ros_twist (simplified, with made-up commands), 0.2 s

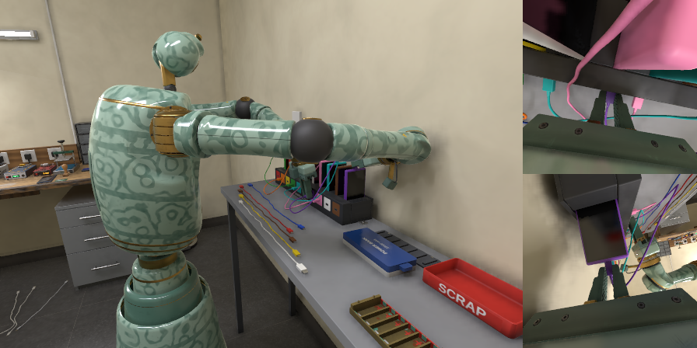R 617 -236 187, 0 92 -40, -100 0 -1, 11. L 529 -77 51, 20 0 -98, 0 -100 0, 15. Base. Camera 35 -956 406, 33 91 -26, 93 -35 -4

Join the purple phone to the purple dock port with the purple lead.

right_twist: {linear: {x: -0.001, y: 0.002, z: -0.024}, angular: {x: -0.07, y: 0.00, z: 0.03}}
right_gripper: {position: 0.000}
left_twist: {linear: {x: 0.019, y: -0.001, z: 0.000}, angular: {x: 0.01, y: -0.03, z: 0.00}}
left_gripper: {position: 0.000}
cmd_vel: {linear: {x: 0.000, y: 0.000}, angular: {z: 0.00}}
